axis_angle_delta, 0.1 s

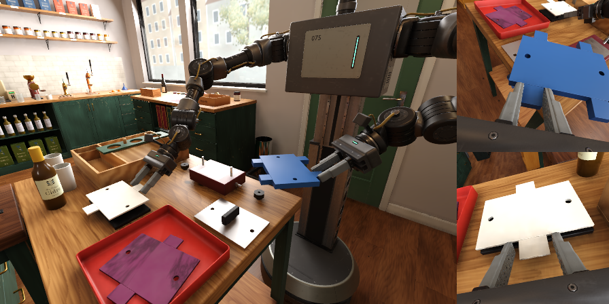R 781 -314 37, 84 2 -55, 3 -100 0, 54. L 508 136 127, 61 -57 -55, -69 -73 0, 27. Camera 1011 280 382, -68 -62 -38, -67 74 -2

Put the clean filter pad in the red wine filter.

right position: 0.0 0.0 0.0; gripper: 1.4
left position: 0.0 0.0 0.1; rotation: -0.95 -0.30 0.02 0.4; gripper: 0.0
